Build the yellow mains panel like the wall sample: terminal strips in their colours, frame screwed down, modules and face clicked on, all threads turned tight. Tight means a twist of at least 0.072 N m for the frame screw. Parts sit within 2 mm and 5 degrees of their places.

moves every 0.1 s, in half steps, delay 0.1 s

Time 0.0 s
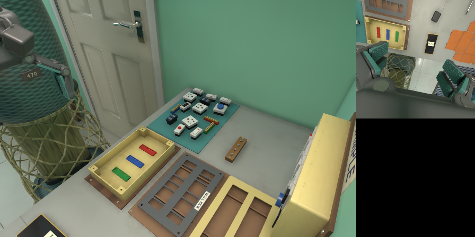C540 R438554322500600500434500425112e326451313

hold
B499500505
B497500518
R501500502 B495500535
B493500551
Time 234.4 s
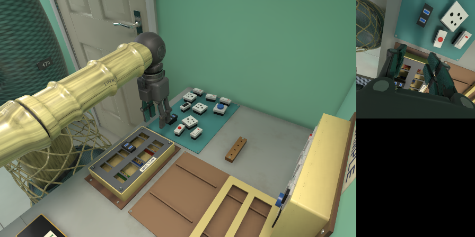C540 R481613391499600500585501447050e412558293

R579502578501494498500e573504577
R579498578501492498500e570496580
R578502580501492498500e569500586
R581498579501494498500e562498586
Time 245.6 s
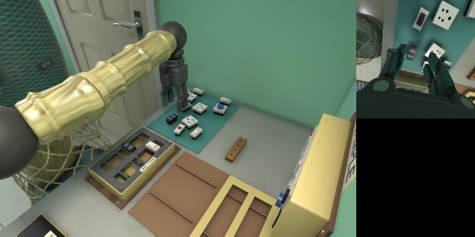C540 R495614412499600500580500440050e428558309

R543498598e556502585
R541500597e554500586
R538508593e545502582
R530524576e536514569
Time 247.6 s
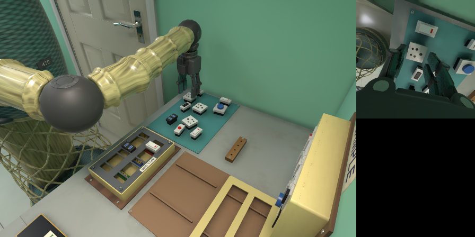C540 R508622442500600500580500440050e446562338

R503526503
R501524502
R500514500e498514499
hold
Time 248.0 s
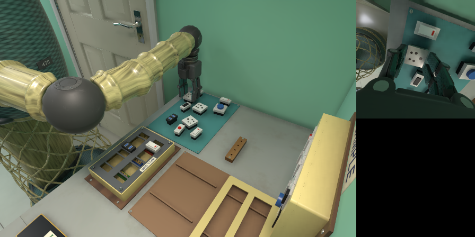C540 R508627442500600500580500440050e447563339

hold
R499500502500500500460
R499500502500500500460
R500500500500500500460
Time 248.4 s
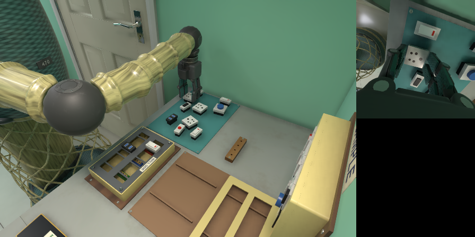C540 R508627442500600500580500440050e446565339

R498500499500500500490
R498500499500500500490
R500500500500500500490
hold
hold
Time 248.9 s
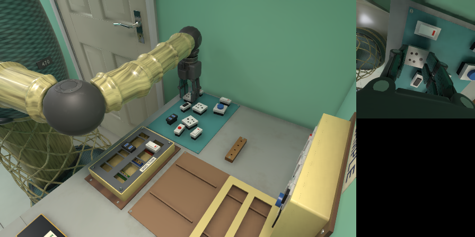C540 R508627442500600500580500440043e446565339

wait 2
R500482500
R500462500
R498442499e501470496
R496434493e498472491
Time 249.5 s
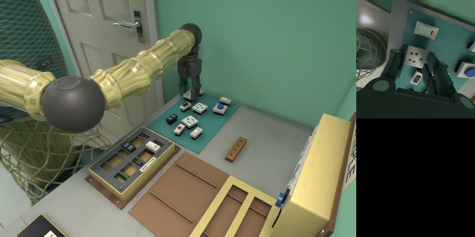C540 R508623442500600500580500440043e446562339

R487438472e490472475
R476450448e478472451
R466472423e461486426
R459490405e450500413
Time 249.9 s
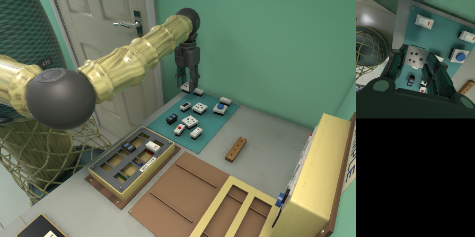C540 R506611438500600500580500440043e444556333

R454500397e443502409
R452504397e435504407
R454496397e435498415
R454498399e429500415
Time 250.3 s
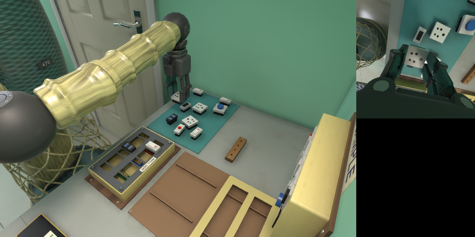C540 R496609415501600500580500440043e432556313

R454504397e427504421
R455498395e421494422
R452502397e416502425
R456496398e415500430
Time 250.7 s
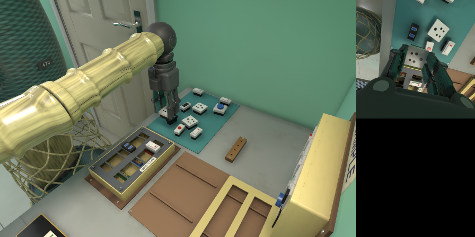C540 R486610392500600500580500440043e415556295

R454502397e413502436
R456502400e410500440
R458506406e413500446
R465512419e424504458
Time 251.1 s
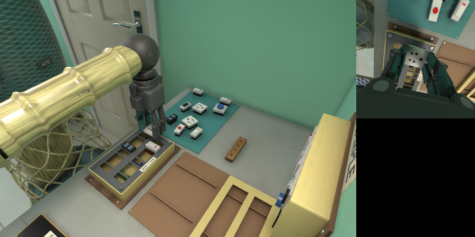C540 R476609370500600500580500440043e396556281

R477526453
R492534483
R501524498
hold
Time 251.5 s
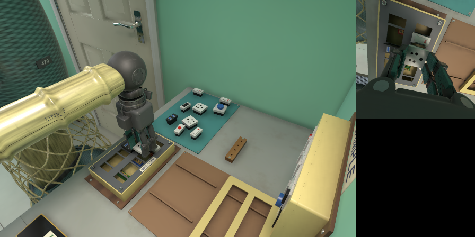C540 R471615359500600500580500440043e385558275

hold
hold
hold
R501498502
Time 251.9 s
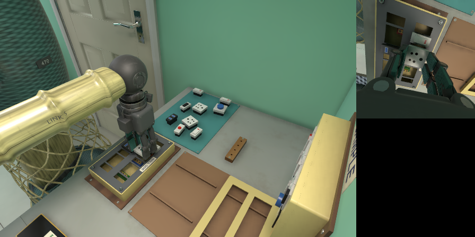C540 R471616358500600500580500440043e385558275

R501498502
hold
hold
R499506502
R499512502
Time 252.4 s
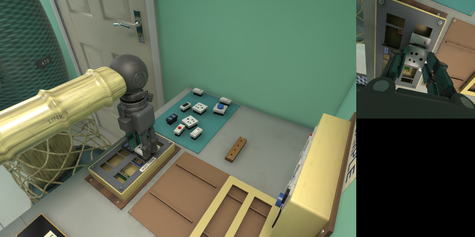C540 R471615359500600500580500440043e385558275

R499520502
R499524502e498518499
R499526502
R502526501
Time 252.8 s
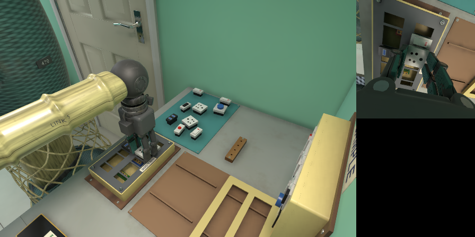C540 R471618359500600500580500440043e385560275

R502522501
R501528502
hold
R500530500
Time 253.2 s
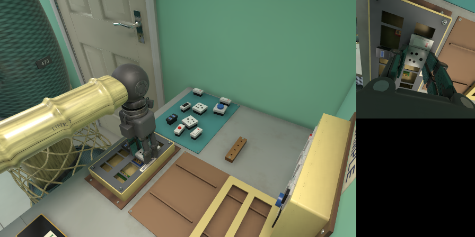C540 R471621359500600500580500440043e385561275

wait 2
R501522502
R501512502
R501504502
R501496502e500504500
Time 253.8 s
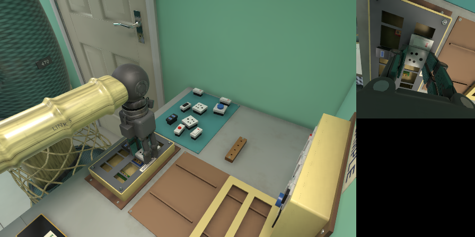C540 R471621359500600500580500440043e385560275

hold
hold
R501494502
hold
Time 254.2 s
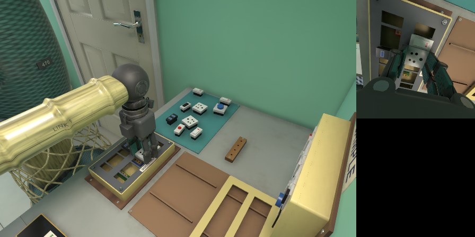C540 R471621359500600500580500440043e385561275

R501494502500500500510
R501494502500500500507
hold
hold
R500500500
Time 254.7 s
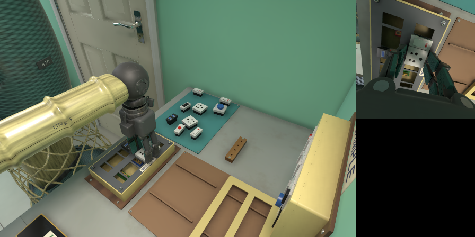C540 R471620359500600500580500440050e385561275

R500484500
R500470506500496500500
R512466532500482500500e528490513
R526474560500466500500e558492532
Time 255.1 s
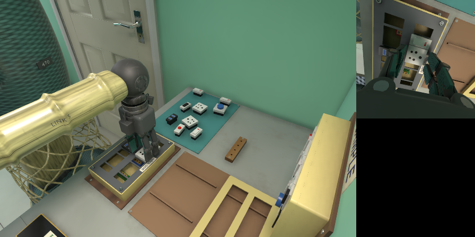C540 R471617359500600500581500441050e386559275

R538486586500454500500e576494542
R540496599500446500500e589496556
R541498604500442500500e588500560
R544500602500442500500e586502566
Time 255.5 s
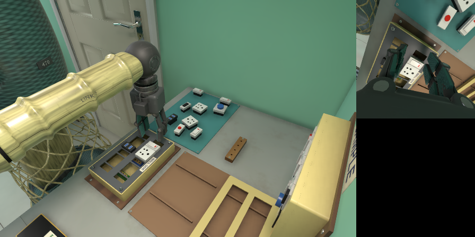C540 R478613376500600500595500469050e401558284

R544500602500442500500e583498569
R542500602501442498500e578500572
R543500604501442498500e577500578
R544498602500442500500e571500578
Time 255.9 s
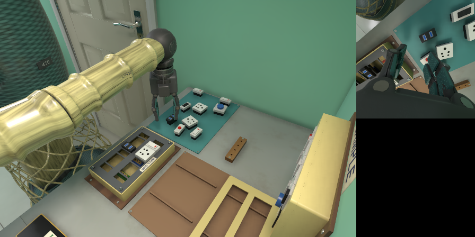C540 R487614395499600500600501508050e419558299

R544500602500442500500e568498582
R542504600501444498500e561500582
R535516588501450498500e551508573
R529524570502460499500e538508560
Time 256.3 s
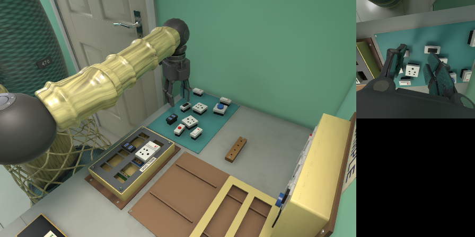C540 R496614417499600499587501549050e435557318

R517534539502478501500e520518534
R507530512501494498500e505518512
R500524500501500498500
hold
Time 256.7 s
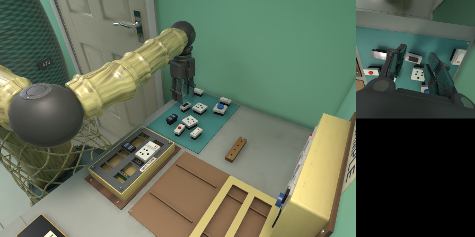C540 R501620430500600500572501569050e440560326

hold
hold
hold
hold
R498500499
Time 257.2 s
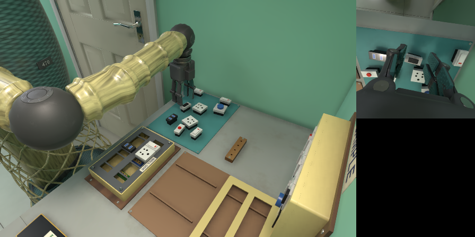C540 R501621430500600500573500569050e440561326

hold
R499500498
hold
R500500500
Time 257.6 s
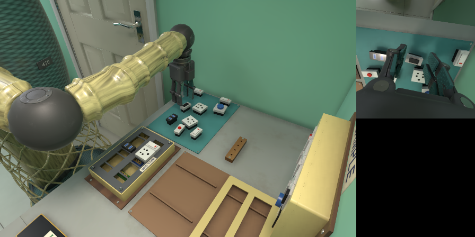C540 R501621429500600500573500569050e440561326

R499502502
R499512502
R499522502
R499526502
R500522500e499516502
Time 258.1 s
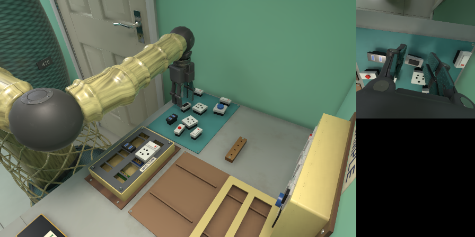C540 R501624429500600500573500569050e440562326

R500514500
hold
hold
R499498502500500500460
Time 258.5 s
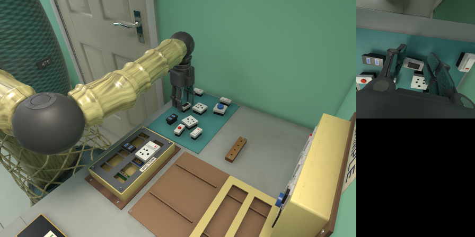C540 R501627429500600500573500569050e440564326

R500498500500500500460
R500500500500500500460
R500500500500500500490
R499500502500500500490
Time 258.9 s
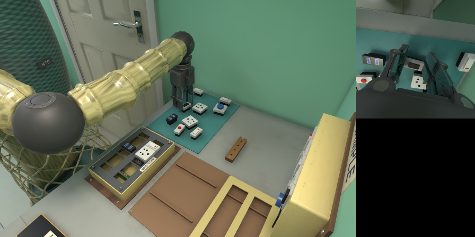C540 R501627429500600500573500569043e440564326

R499500502500500500490
hold
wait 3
R498484499
R498466499e501484498
